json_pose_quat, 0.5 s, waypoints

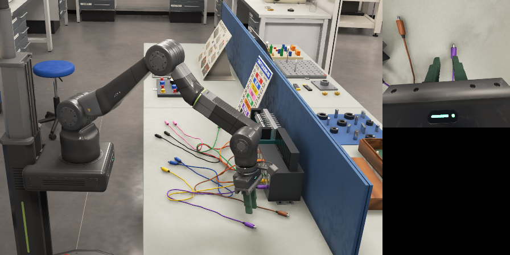R 663 -356 921, 16 -9 -98, -49 -87 0, 24. Base. Camera 420 -1662 1786, 3 91 -41, 100 -2 3
{"arm": {"position": [0.663, -0.356, 0.921], "rotation": [0.022, 0.963, -0.255, 0.090], "gripper": 0.024}, "base": [0.000, 0.000, 0.000]}

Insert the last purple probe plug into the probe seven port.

{"arm": {"position": [0.657, -0.375, 0.920], "rotation": [0.027, 0.954, -0.285, 0.088]}}
